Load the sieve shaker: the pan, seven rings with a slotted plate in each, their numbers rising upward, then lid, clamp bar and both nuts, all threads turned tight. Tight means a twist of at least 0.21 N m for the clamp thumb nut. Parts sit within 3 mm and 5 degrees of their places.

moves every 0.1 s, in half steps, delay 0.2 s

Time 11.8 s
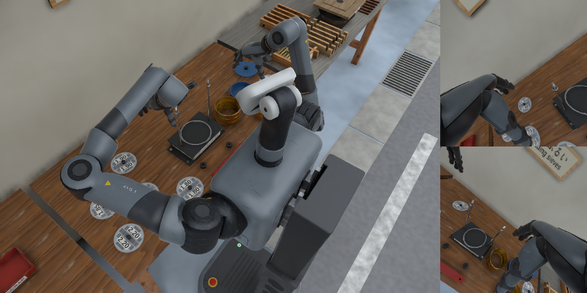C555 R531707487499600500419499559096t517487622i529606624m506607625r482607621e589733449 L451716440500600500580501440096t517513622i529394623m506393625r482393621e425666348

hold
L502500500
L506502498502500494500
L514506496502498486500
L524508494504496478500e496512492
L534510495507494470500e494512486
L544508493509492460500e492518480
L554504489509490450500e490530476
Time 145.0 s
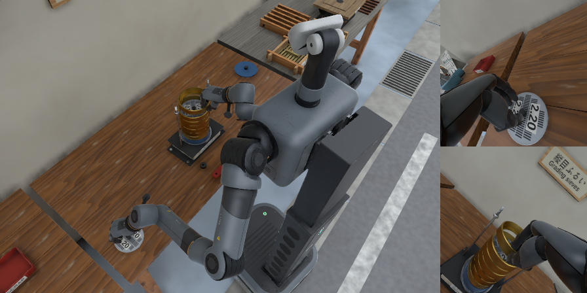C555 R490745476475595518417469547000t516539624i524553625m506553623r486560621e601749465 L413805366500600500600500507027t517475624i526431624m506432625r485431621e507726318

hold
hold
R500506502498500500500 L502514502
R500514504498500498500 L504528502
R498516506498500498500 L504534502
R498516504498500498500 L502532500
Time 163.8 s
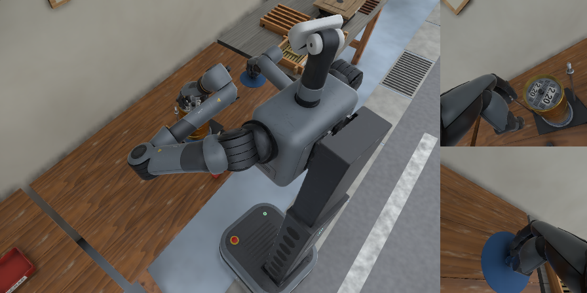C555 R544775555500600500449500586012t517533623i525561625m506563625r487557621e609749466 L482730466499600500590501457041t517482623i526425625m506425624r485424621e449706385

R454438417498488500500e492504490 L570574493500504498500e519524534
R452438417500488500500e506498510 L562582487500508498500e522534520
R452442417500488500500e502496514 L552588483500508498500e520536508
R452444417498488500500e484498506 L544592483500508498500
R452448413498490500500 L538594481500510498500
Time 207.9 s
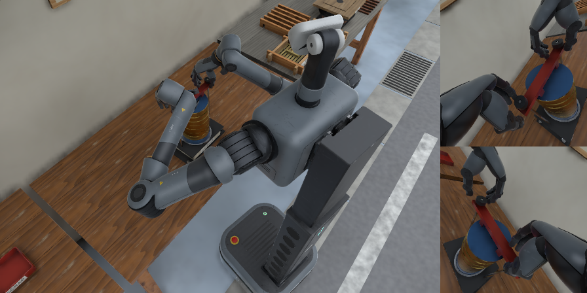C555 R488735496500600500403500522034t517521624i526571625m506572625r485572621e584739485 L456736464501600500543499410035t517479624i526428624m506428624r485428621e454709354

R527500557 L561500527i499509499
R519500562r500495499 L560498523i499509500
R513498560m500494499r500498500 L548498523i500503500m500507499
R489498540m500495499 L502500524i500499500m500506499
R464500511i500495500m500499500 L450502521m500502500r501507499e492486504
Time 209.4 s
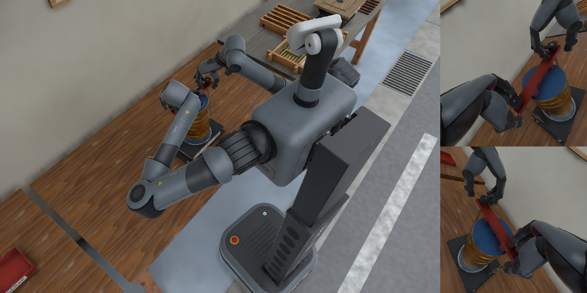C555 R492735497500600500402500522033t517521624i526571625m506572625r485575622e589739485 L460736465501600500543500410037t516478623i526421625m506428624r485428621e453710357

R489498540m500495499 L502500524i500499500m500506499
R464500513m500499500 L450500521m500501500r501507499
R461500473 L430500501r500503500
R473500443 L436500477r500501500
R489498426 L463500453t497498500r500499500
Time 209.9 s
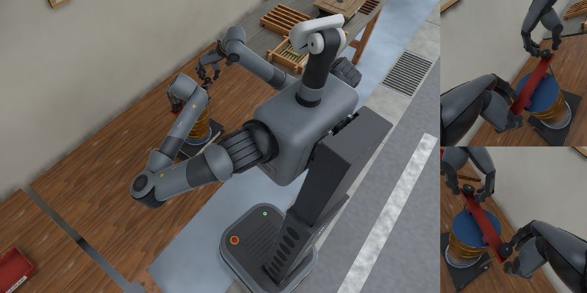C555 R491735510500600500402500522033t517522624i526572625m506571625r485572621e587737489 L465736472500600499542499409033t517478623i526429624m506429624r485428621e453712364

R499500428 L489500446t495493499
R519500464 L521500472t498497500
R536500507 L540500507t500499500
R537500543 L555500527
R527500559r500499500e514500508 L561500527i499509499
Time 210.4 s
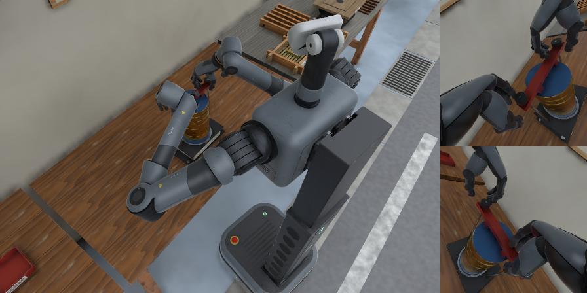C555 R489735495500600500403500522034t517521624i526572625m506572625r485572621e586739485 L457736463500600500543500410036t516478623i526424625m506428625r485428621e454708353

R519500560r500496500 L562500523i499509499e495514542
R513500558 L550500523i500502500m500507499
R489498540m500495499 L502500524m500506498r500504500
R466498513m500499499 L450500521i500498500m500501499r501507500
R461500473 L430500501m500499500
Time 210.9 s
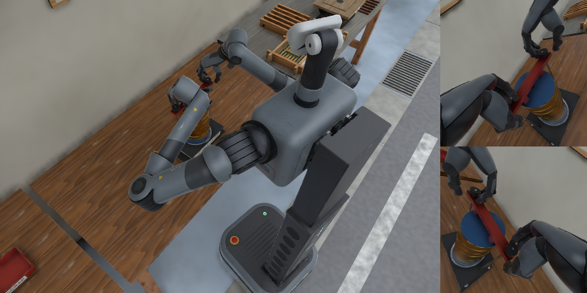C555 R494735508500600500402500522036t517522624i526576625m506573625r485572621e589739487 L469736469500600500543500410033t517478623i526430624m506427625r485422621e453712363

R471500447m500501500 L434502481i500499500r500501500
R487498456 L458500479
R490500480 L478500490t495493499r500499500
R494502498t501503500 Lt497494499
Rt500501500 Lt499498500
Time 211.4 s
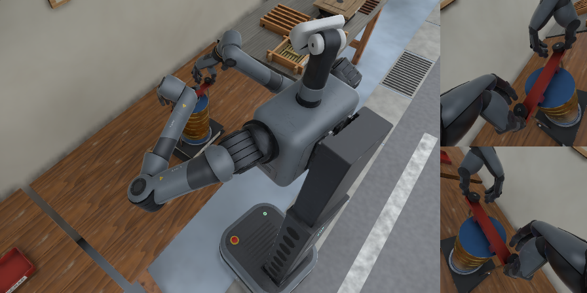C555 R488735503500600500403500522036t516519624i526572625m506572624r485572621e584738487 L457735469501600500542499409038t518483624i526428624m506428624r485429621e452709360

R504500502 Lt501500500
R504500500 L504498502
R502500486 L504500488
R505500458 L507502462
R515500456 L517500462
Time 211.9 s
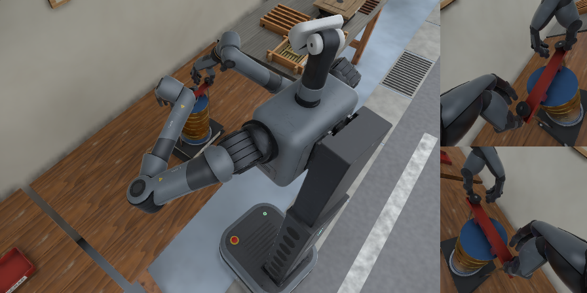C555 R487735502500600500403500522034t518521624i526572625m506572625r485572621e584738487 L456736469501600500543499410034t516478623i526428624m506428624r485428621e452709359

R532498485 L534498489
R536500521 L546498513
R527500549 L556500525i499508499
R523502562 L558500525i499510499
R521500564r500496499 L560498525i499506499m500506499
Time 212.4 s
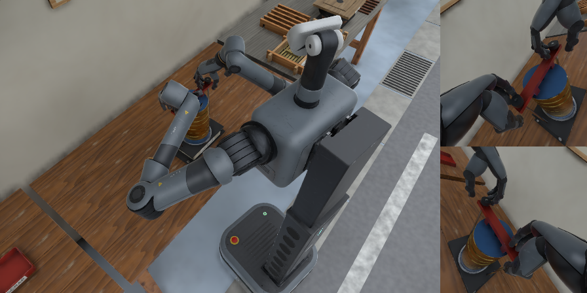C555 R492735497500600500402500522034t517522624i526572625m506572625r485576622e588740485 L461736465500600500543500410038t517478623i527420625m506427625r485428621e453709356

R503498548m500494499r500499500 L526498523i500501500m500507499
R473500525 L470500521i500499500r501506499
R458500491i500495499m500499500 L434500509i500498501m500501500r500505499
R465500457i500499500 L428502489m500499500r500501499e495476470
R481498436m500501500 L451502467
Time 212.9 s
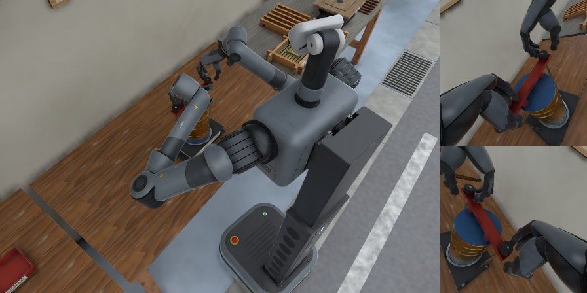C555 R494735510500600500402500522034t517522624i526574625m506572625r485572621e587737489 L468736471500600500542499409033t517478623i526430624m506429624r485426622e453712365

R493498424 L475500448t496495500r500499500
R509500446 L507500456t497495500
R530500487 L532500491t499499500
R540502525 L548500517i500503499
R531500551 L559500527i499507499
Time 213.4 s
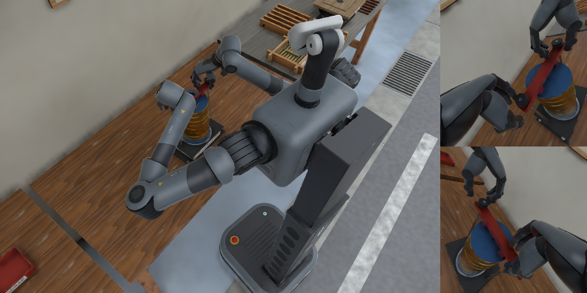C555 R488735495500600500402500522034t517521624i526572625m506572625r485572621e585739485 L457736463501600500543500410036t517479624i526425625m506428624r485428621e453707353

R525500562r500497499 L561500527i499510498
R521500562r500497499 L569498527i499509499
R505498550m500495499 L537498529i500504499m500507499
R477498530 L481498528i500499500m500506499
R462500493i500496499m500499500 L436500513m500501500r500505499
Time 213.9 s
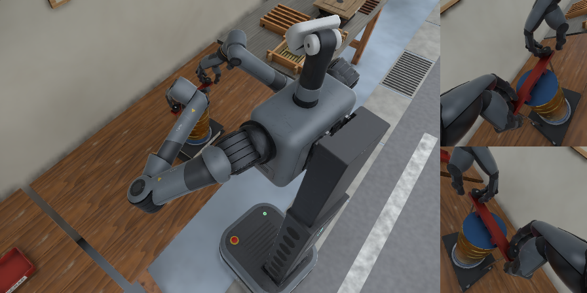C555 R494735506500600500402500521036t517522624i526575625m506574625r485572621e590739487 L467736468500600500544500410035t516478624i526430624m506424625r485423621e453712362

R463500455 L426502487i500497501r500501500
R477500432i500500499m500501500 L449502463
R492498422i500501500 L471500443
R507500444 L501500454t494495499
R528500487 L530500489t499498500
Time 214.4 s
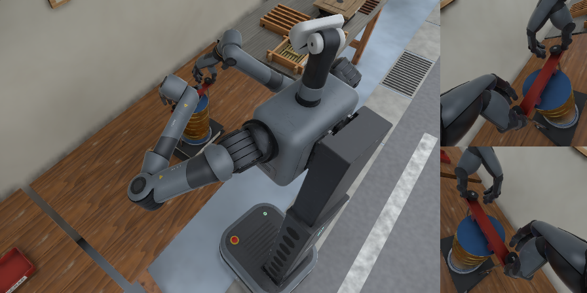C555 R489735503500600500403500523036t515519624i526571624m506571625r485572621e585738487 L458736469501600499542499409038t522482624i526428625m506428625r485428621e452709360

R537502527 L548500517t500499500
R533500553 L561500529t501500500i499507499
R527498563 L571498531i499510499
R523498562 L567496527i499509498e497514546
R503498548m500495499 L532498525i500502500m500507499e495504534
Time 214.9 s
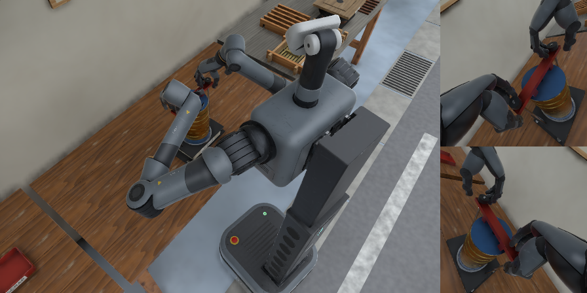C555 R492735498500600500402500522034t517522624i526572624m506572624r485574621e589740486 L461736465501600500544500410037t516478624i526421626m506428625r485428621e453710357

R473500525i499495500 L477500526i500498500m500504499
R460500491i500495500m500499500 L436500513m500501500r500505499
R463500457i500498500 L426502487r500502500
R479500434 L449502463m500499500r500501500
R494498422i500501500 L473500443
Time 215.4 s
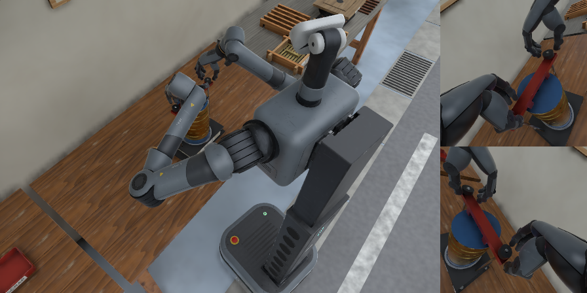C555 R491735509500600500403500522033t517522624i526572625m506571624r485572621e586737489 L463736472500600499542499409033t517478623i526429624m506429625r485428621e452710364

R507500444i500501500 L501500454t493495499r500499500
R526500485 L528500489t498499500
R537500527e524508496 L548500517
R533500553 L561500529t501500500i499507500
R527500561 L569498529i499510499
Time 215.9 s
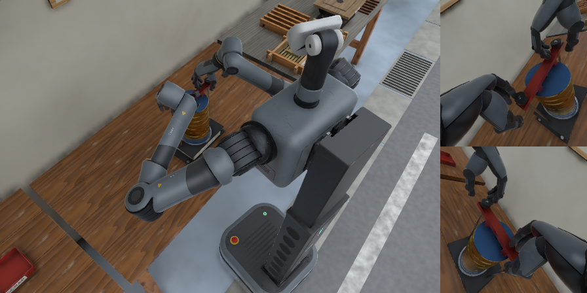C555 R490735495500600501402500522033t517522624i526572625m506572624r485572621e587739485 L457736463500600500543500410037t516478623i526423625m506428625r485428621e453707354

R523498562m500499500 L567498527i499509499
R505498550m500495499 L531498527i500501500m500507499
R475500532 L479500526m500505499r501506499
R460500495i500495500 L438500513i500497500m500501499r501506499
R465500455i500499500 L428500489m500499500r500501500
